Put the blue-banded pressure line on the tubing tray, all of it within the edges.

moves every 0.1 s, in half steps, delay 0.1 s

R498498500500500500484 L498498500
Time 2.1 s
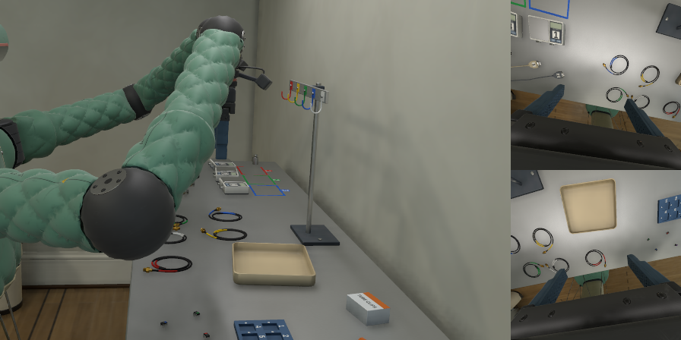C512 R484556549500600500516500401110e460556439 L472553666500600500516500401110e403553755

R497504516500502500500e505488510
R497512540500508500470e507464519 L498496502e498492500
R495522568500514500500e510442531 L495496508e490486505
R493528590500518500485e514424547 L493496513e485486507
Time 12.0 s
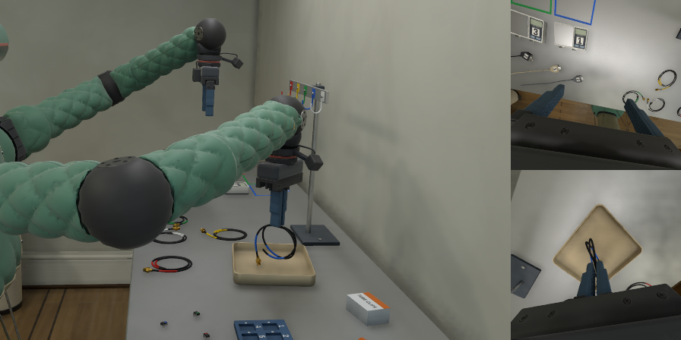C512 R515594550500600500448500414005e459554438 L469553688500600500516500401110e380544764

R477554464e480528470
R482548471
R487542481
R493536489
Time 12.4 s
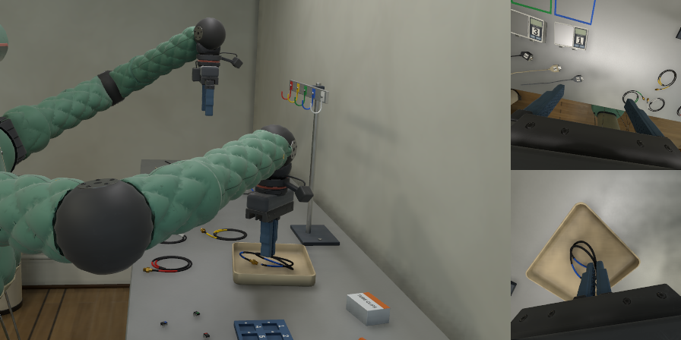C512 R511607543500600500448500414005e453559430 L468553687500600500516500401110e379544764

R496524496
R498514498
R498504500
hold
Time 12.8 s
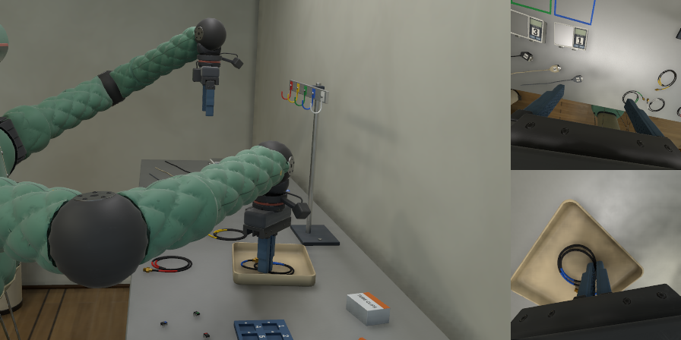C512 R510614542500600500448500414005e453562429 L469553687500600500516500401110e380544764

hold
R498498498
hold
hold
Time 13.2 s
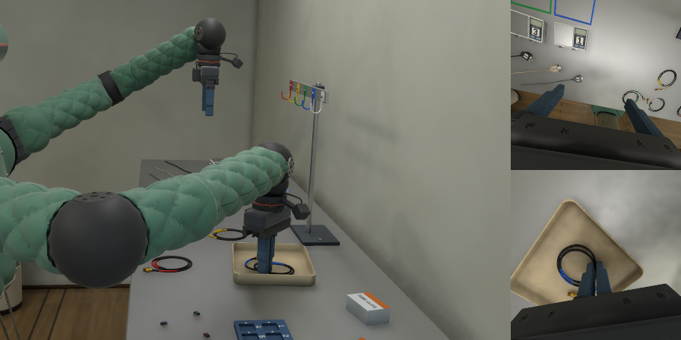C512 R510614542500600500448500414005e453562429 L468553687500600500516500401110e380544764

hold
R498498500
hold
hold
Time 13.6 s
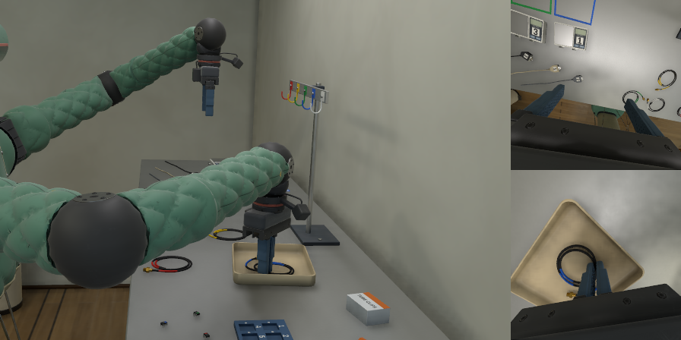C512 R510614542500600500448500414005e453562429 L468553687500600500516500401110e380544764

hold
hold
R498498500500500500521
hold
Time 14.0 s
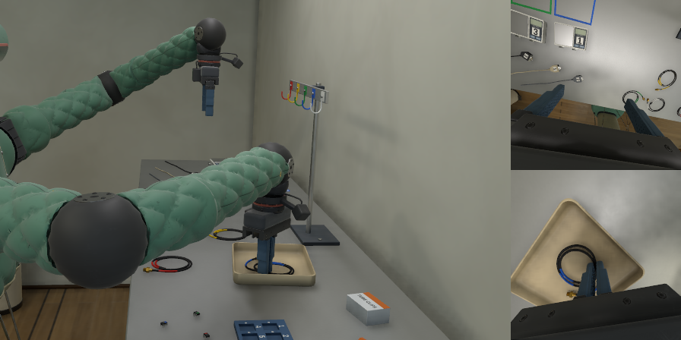C512 R510614542500600500448500414005e453562429 L468553687500600500516500401110e380544764

hold
hold
hold
R498480498
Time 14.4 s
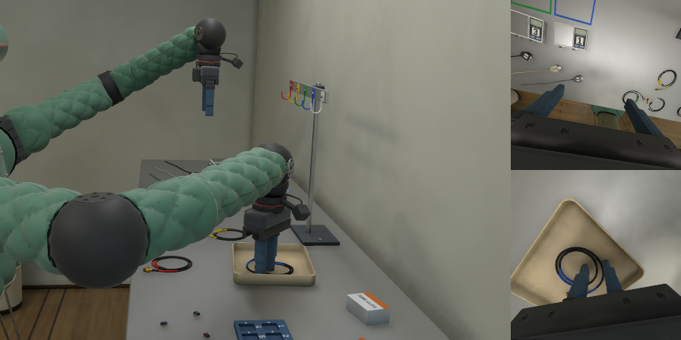C512 R510614542500600500448500414026e453562429 L468553687500600500516500401110e380544764

R498454498
R498424500e505470510
R498404500500500500540e505460512
R498398500500500500540e507460517
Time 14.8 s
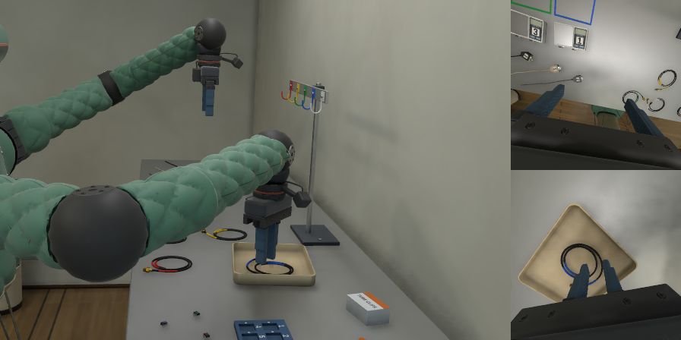C512 R510605542500600500448500414026e452559429 L469553687500600500516500401110e380544764

R498400500500500500540
R498428500500500500540
R498468498500500500540
R500492498500500500540
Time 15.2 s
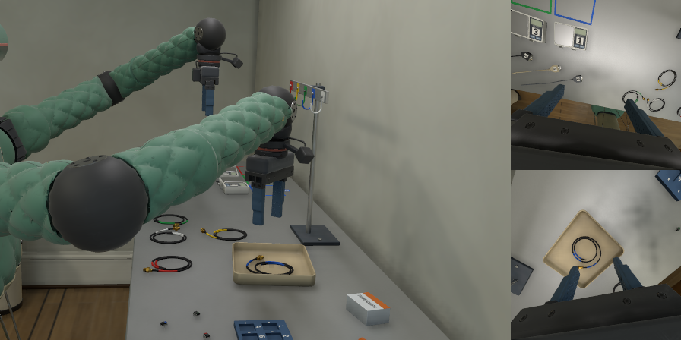C512 R510586542500600500448500414070e452551431 L468553688500600500516500401110e380544764

hold
hold
hold
hold
